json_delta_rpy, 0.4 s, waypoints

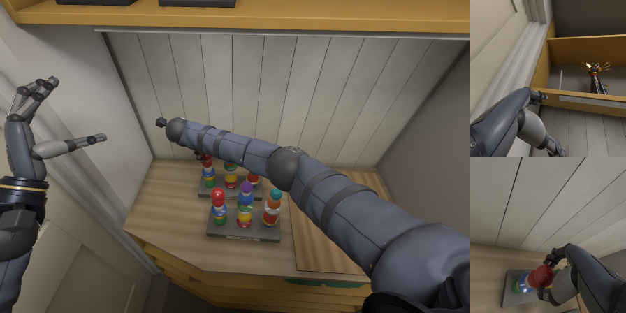R 674 -51 217, 0 -1 -100, 67 -74 0, 42, tips 14 18 124, 24 75 125, 6 74 125, -10 42 56, -22 42 51. L 517 184 553, 72 -69 -3, -41 -39 -82, 96, tips 15 12 123, 21 -106 124, 4 -106 125, -13 -107 122, -28 -104 102. Camera 127 -18 788, 66 -17 -73, -25 -97 0

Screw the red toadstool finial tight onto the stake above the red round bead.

{"right": {"position": {"x": 1.5, "y": -2.1, "z": -0.4}, "rotation": {"roll": 0.5, "pitch": 0.1, "yaw": 42.0}, "grip": 0.52, "thumb": {"thumb_x": -0.1, "thumb_y": -3.4, "thumb_z": 0.0}, "index": {"index_x": 0.0, "index_y": 3.5, "index_z": 0.0}, "middle": {"middle_x": 0.0, "middle_y": 4.4, "middle_z": -0.1}, "ring": {"ring_x": -0.1, "ring_y": 0.2, "ring_z": -0.1}, "little": {"little_x": 0.5, "little_y": 0.1, "little_z": 0.3}}, "left": {"position": {"x": 0.2, "y": -1.5, "z": 0.1}, "rotation": {"roll": 0.1, "pitch": 0.0, "yaw": 0.0}}}
